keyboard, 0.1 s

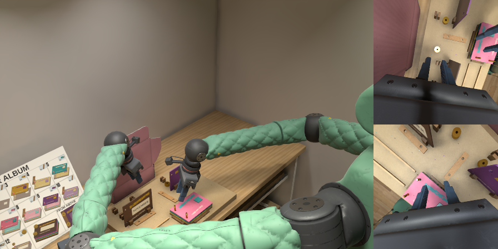R -43 1032 1229, -31 95 -4, -18 -2 98, 40. L -213 975 1260, 23 94 26, 74 0 -67, 25. Camera 1942, -1 51 86, 100 2 0

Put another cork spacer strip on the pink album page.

R> a4 f2 w4 e4
